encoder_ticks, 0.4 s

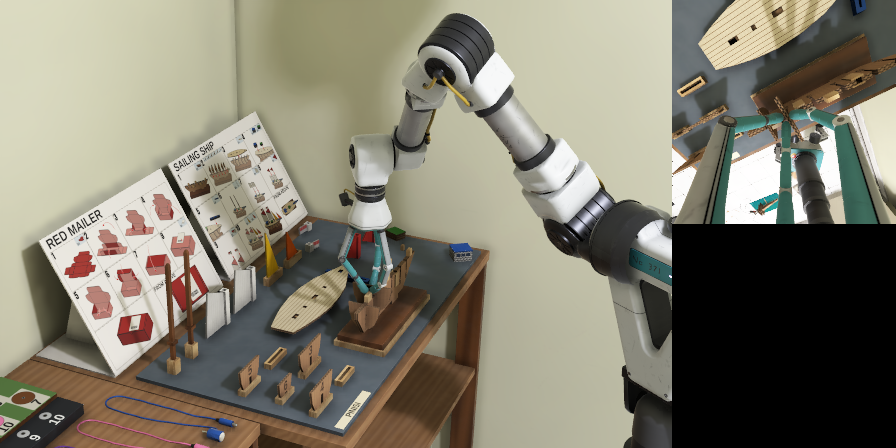R joints 151 12 105 130 48 38 -88, 228 -581 125, -3 -1 -100, -91 42 2, 8, tips 0 -8 198, 14 8 199, -4 7 196. Torso joints 307. Base. Camera 1321 962 1118, -50 -76 -41, -84 54 1
3762,2188,3247,3528,2589,2483,1046,8,0,-8,198,14,8,199,-4,7,196,307,0,0,2048

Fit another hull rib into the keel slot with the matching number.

3763,2181,3245,3530,2586,2489,1049,27,0,-17,199,16,9,199,-18,10,199,307,0,0,2048
